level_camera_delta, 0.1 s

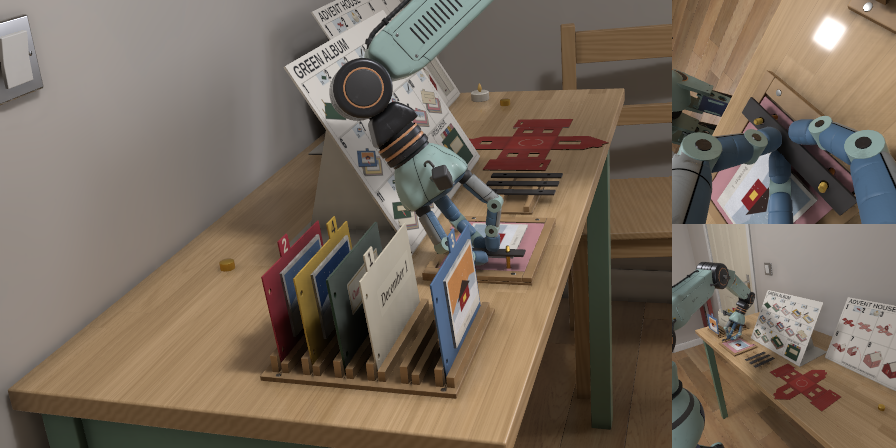R 133 469 1099, 53 83 -18, -79 56 26, 12, tips 0 -11 143, 15 5 145, -15 4 145. Base. Camera 503, -4 35 93, 99 11 0

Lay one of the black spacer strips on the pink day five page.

R500507500500500500488t500500500i490498496m510498496
